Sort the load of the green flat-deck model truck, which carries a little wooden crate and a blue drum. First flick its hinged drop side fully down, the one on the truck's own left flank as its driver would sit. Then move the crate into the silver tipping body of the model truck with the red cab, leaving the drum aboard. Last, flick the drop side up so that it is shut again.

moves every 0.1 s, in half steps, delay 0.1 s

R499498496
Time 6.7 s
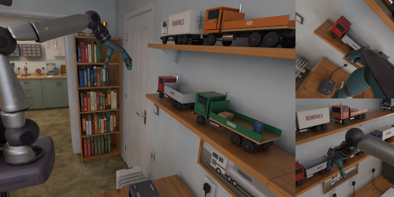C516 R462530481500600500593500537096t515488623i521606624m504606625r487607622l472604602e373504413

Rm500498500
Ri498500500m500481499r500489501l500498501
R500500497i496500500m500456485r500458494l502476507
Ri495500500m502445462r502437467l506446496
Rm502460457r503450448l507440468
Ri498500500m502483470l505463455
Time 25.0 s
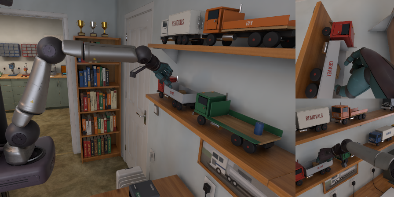C516 R528548480571571503506489599037t515511624i515582625m506543574r490540566l479539559e410510428

R499524374497492484500
R524530368495490486500
R538532366495488486500
R541532366495488486500
R541530366495490486500
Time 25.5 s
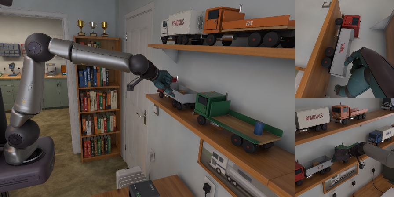C516 R530554455578562506498492600037t515511624i515582625m506543574r490540566l479539559e404508420

R539530367495490486500
R539532367495490486500
R541532369496490487500
R541532369496490487500
R541532369496490487500
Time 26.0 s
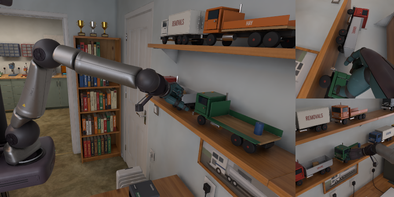C516 R539560427583554511490496599037t515511624i515582625m506543574r490540566l479539559e415512411

R542532373494490487500
R541530379495490488500e568556444
R545524395e566560451
R546520410499496496500
R543514431
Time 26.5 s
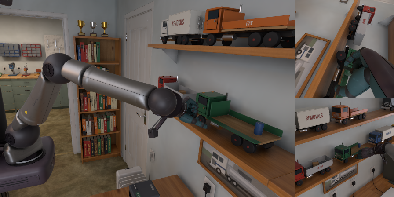C516 R549566402586548515483500599037t515511624i515582625m506543574r490540566l479539559e429523399

R534510448
R519504470
hold
hold
hold
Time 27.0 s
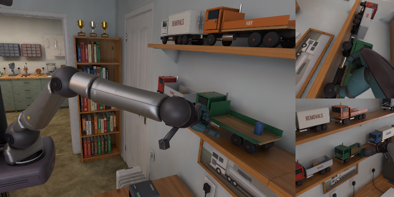C516 R556568393587548515483500598037t515511624i515582625m506543574r490540566l479539559e437532393

hold
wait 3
R496496504
hold
hold
hold
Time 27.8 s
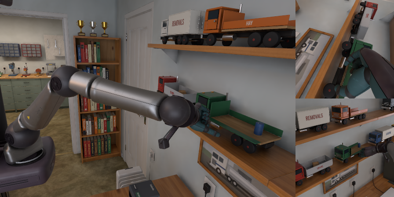C516 R555568393587548515483500599037t515511624i515582625m506543574r490540566l479539559e437532393

R497498503
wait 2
R511500503
R525502504
R534500507
R529496509
R517484509
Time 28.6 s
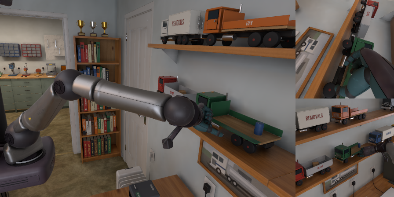C516 R559569394587548515483500599037t515511624i515582625m506543574r490540566l479539559e440535393

R507472507
R503468506
R505468506
R508476506
R510482505
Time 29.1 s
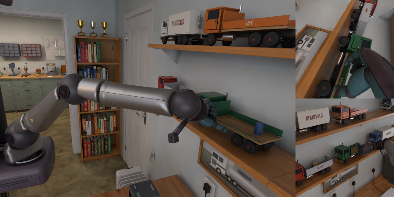C516 R562564395587548515483500599037t515511624i515582625m506543574r490540566l479539559e443538393

R508490506
R507496505
hold
hold
hold
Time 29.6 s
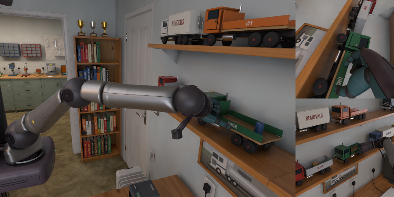C516 R565562396587548515483500599037t515511624i515582625m506543574r490540566l479539559e445540393

R479492495
R460486485i500501500
R431478471
R408472461
R397468458
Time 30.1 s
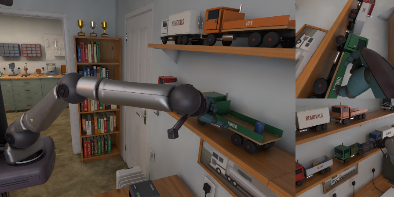C516 R560561394587547515483500599037t515511624i515582625m506543574r490540566l479539559e440535393

R400468461e430436506
R419474468500500500500e446454509
R439482477
R465490486
hold
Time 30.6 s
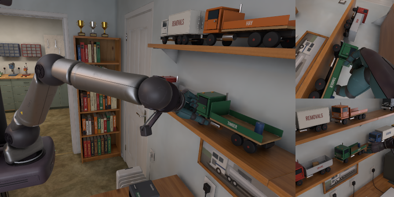C516 R542555386587547515483500599037t515511624i515583625m506543574r490540566l479539559e426523393

hold
R496498501
hold
hold
hold
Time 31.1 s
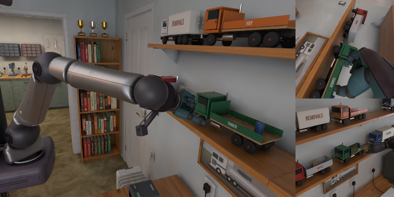C516 R540555385587547515483500599037t515511624i515583625m506543574r490540566l479539559e425522393

hold
hold
hold
hold
hold
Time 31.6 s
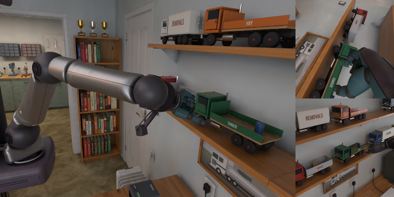C516 R540555385587547515483500599037t515511624i515583625m506543574r490540566l479539559e425522393

done
